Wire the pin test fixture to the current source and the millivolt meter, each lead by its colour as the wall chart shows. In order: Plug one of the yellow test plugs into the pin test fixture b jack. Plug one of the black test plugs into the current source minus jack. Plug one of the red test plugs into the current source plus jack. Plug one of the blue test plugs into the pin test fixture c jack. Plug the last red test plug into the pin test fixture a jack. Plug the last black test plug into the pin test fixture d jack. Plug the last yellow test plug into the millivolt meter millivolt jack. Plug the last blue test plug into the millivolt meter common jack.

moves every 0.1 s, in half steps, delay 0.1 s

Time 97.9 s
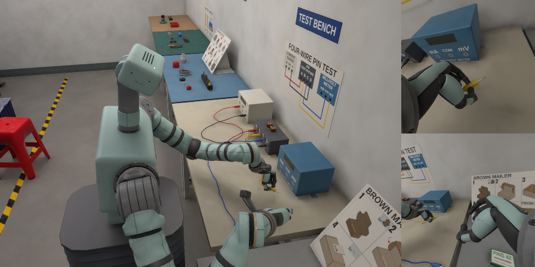C532 R553667404496561579600500504017t514519590i514560591m506537562e486692340 L571711475515590459435478427002t515473590i516454592m505462552e493691520

L491500514492464506500e500506478
L491502514492464506500
L491504514493462508500
L495504512495462507500
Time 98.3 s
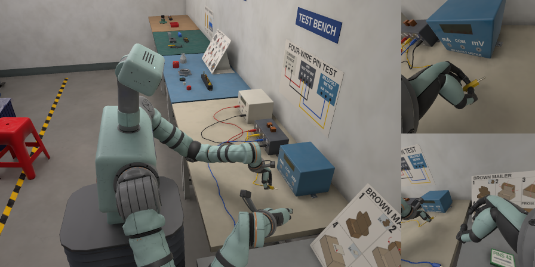C532 R553667404496561579600500504017t514519590i514560591m506537562e486692340 L569712478521588459459470414002t514473590i516454592m505462552e493692516

L497506513495464507500t501492496i501507496
L498508514492464506500t501493497i501506497
L501508515492464506500
L507506514494464505500
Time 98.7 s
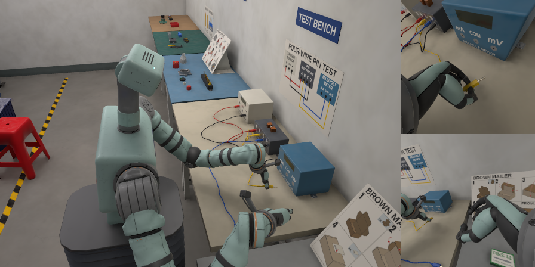C532 R553667404496561579600500504017t514519590i514560591m506537562e486692340 L569714481528588461487463408002t514473590i516454592m505462552e492694508

L512506514494464505500e510490454
L519510515494468505500t501491496i501508496e512486453
L523510513496476505500t502490495i502509495e518478470
L527506513499486503500t502488495i502510494e526474498
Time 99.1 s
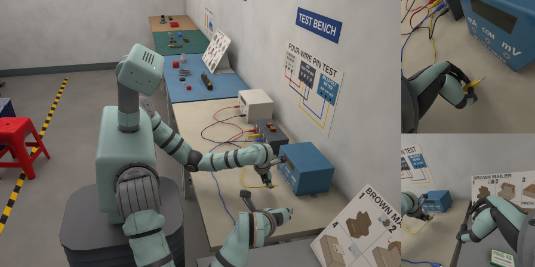C532 R553667404496561579600500504017t514519590i514560591m506537562e486692340 L573716484533587464513458410002t514473590i516454592m505462552e494692499

L528504510t502487494i502511493e528474519
L518502509t502486493i502512492e518482518
Li502512492e506492508
L498496501499500498500t502490495i501509494
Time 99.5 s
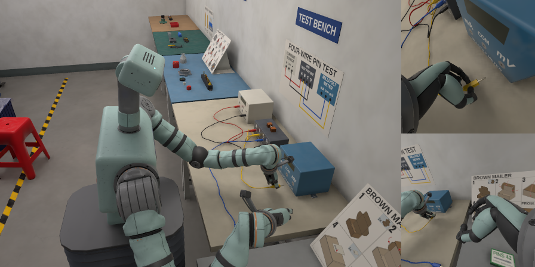C532 R553667404496561579600500504017t514519590i514560591m506537562e486692340 L579718486534588466520458411001t514472590i517455592m505462552e498687500

Lt502494497i500505497
hold
hold
L509496504498496501500
